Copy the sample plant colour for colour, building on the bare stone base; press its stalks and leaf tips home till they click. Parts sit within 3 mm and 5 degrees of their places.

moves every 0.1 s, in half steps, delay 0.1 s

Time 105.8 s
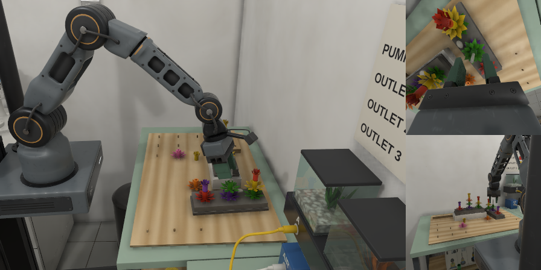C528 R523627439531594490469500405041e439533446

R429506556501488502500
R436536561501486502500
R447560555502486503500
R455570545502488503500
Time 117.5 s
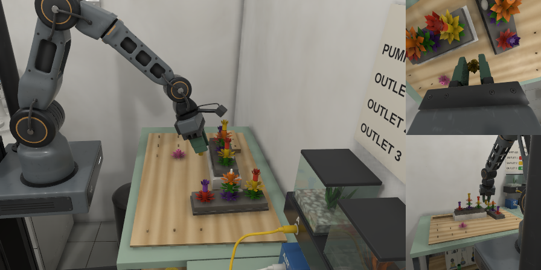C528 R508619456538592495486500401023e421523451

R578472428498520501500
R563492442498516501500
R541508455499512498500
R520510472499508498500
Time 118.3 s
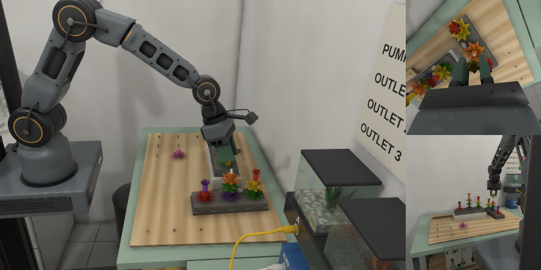C528 R526615437536592487468500405023e433528446

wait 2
R508502498
R516506495
R518510494
R511512496
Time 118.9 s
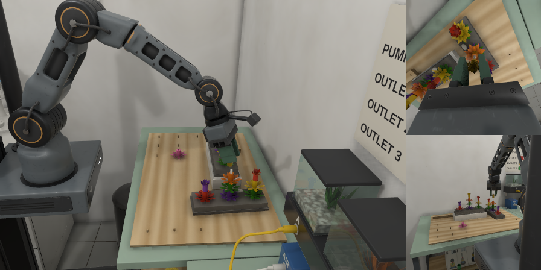C528 R528616437536592487468500405023e434529446

R503512498
R502510499
R500512500
R500512500
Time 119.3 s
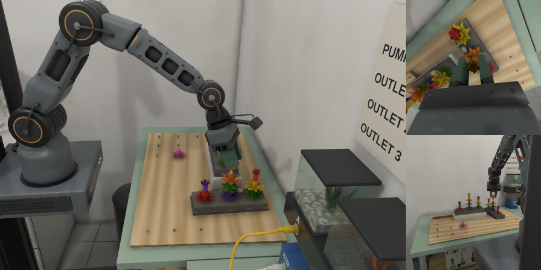C528 R529618436536592487468500405023e436531446

R500508500
hold
hold
R500508500
R500514500
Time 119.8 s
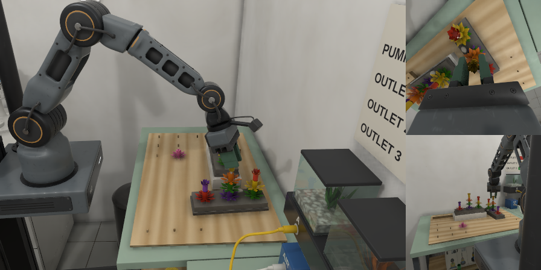C528 R529619436536592487468500405023e437531446

R500516500
R500516500
hold
hold
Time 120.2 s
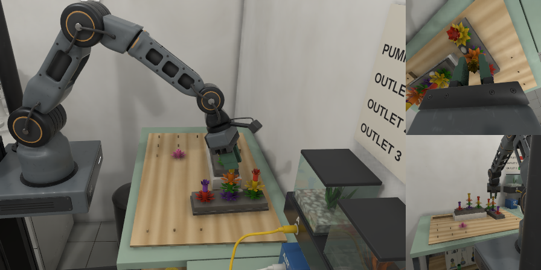C528 R529621436537592487468500405023e437531446

hold
R500506500
hold
R500504500
R500502500500500500513
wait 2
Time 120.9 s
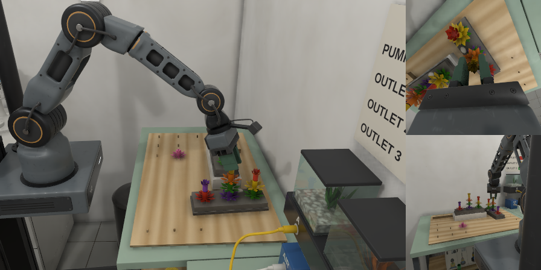C528 R529621436537592487468500405023e438531446

hold
hold
R500498500
hold
hold
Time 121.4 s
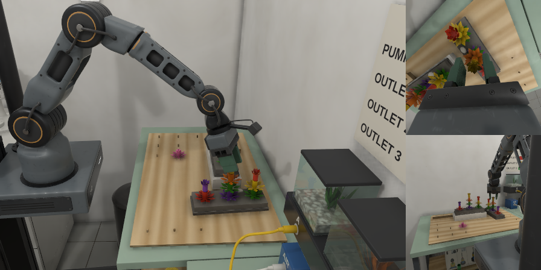C528 R529622436537592487468500405036e438531446

hold
R500484500
R500466500500500500540
R491446501500500500540
R482432501500500500540
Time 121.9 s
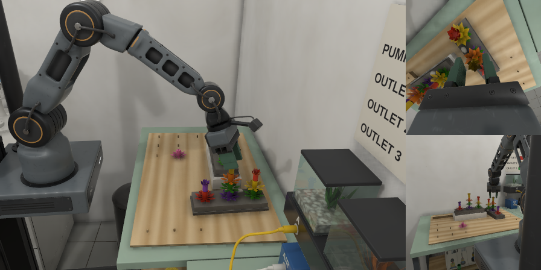C528 R529618436537592487468500405036e436530446

R470420504500500500540
R458416504501500502540
R451422504501500502540
R446432504500500500538
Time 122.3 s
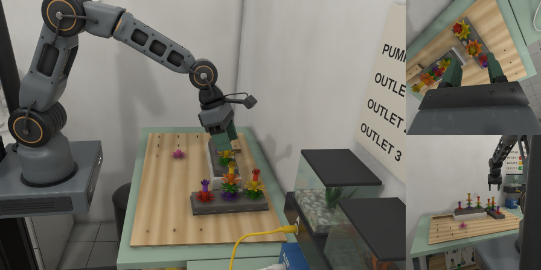C528 R523602437537592488468500405057e425525446

R448464503
R457490502
R475502501
hold
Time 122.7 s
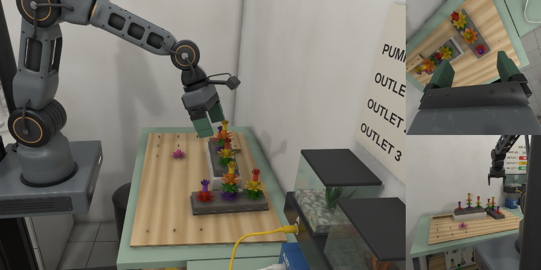C528 R512593438537592488468500405093e413521447

hold
hold
hold
hold
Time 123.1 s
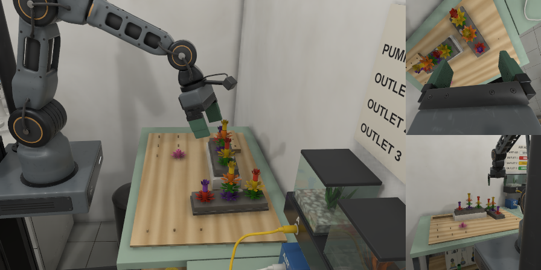C528 R511593438537592488468500405094e412520447

hold
hold
hold
hold
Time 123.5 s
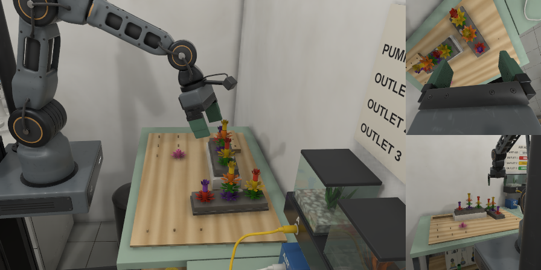C528 R511593438537592488468500405094e412520447

hold
hold
hold
hold
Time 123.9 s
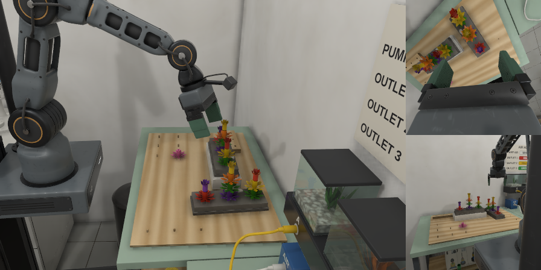C528 R511593438537592488468500405094e412520447

done
